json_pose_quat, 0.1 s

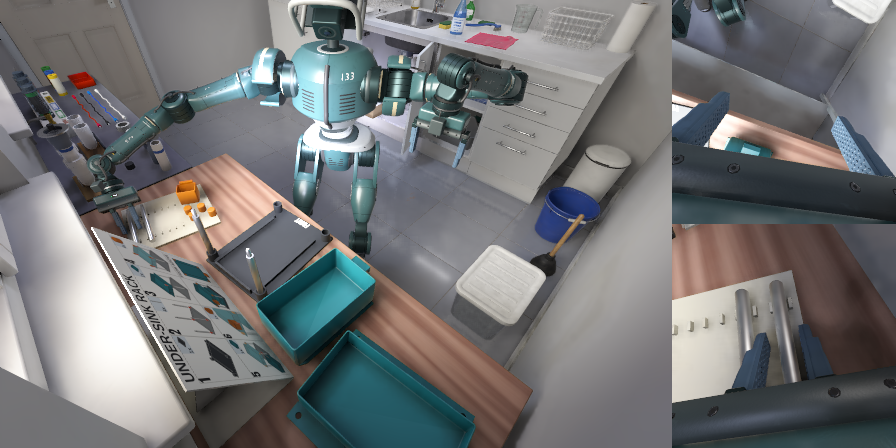R 544 -552 31, 51 48 -71, 68 -73 0, 32. L 359 330 283, -1 0 -100, 43 90 0, 110. Base. Camera 1102 201 742, -69 -12 -71, -18 98 0
{"right": {"position": [0.544, -0.552, 0.031], "rotation": [0.140, -0.860, -0.339, -0.354], "gripper": 0.032}, "left": {"position": [0.359, 0.330, 0.283], "rotation": [0.003, -0.219, -0.976, 0.002], "gripper": 0.110}, "base": [0.000, 0.000, 0.000]}

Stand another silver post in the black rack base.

{"right": {"position": [0.544, -0.552, 0.025]}, "base": [0.000, 0.000, 0.001]}
